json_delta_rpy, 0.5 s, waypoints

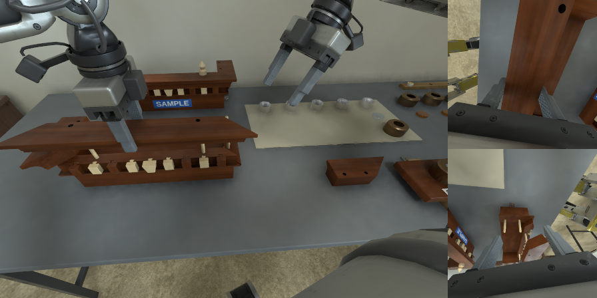R 401 -291 1023, 0 48 -88, -100 0 0, 80. L 432 12 984, 0 0 -100, 94 -34 0, 60. Base. Head -24 46. Camera 114 -33 1221, 63 -28 -72, -41 -91 0

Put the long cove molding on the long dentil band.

{"right": {"position": {"x": -0.6, "y": 0.5, "z": 0.1}, "rotation": {"roll": -0.2, "pitch": 0.0, "yaw": 0.1}}, "left": {"position": {"x": 0.3, "y": -4.6, "z": -3.7}, "rotation": {"roll": 0.0, "pitch": 0.2, "yaw": 0.3}, "grip": 0.45}, "head": {"pan": 0.1, "tilt": 0.0}}
